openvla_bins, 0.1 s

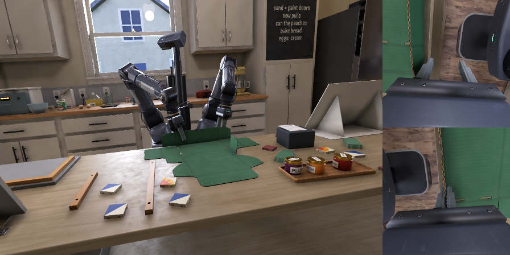R -40 52 1040, 32 92 24, 22 17 -96, 3. L 162 10 1146, -19 97 14, -21 -18 96, 60. Base. Camera 1142, -6 -97 -22

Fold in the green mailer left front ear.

128 128 128 128 128 128 1 131 131 116 128 128 128 140 128 128 128
